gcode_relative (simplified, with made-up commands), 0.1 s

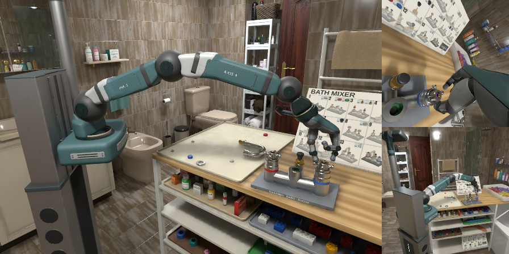R 801 -250 1015, 0 -24 -97, 100 -1 0, 22, tips 15 21 125, 15 73 125, 6 43 74. Base. Camera 358 -923 1359, 6 95 -31, 100 -8 -4

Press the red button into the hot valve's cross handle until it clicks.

G91 G1 X0.1 Y-0.1 Z0.4
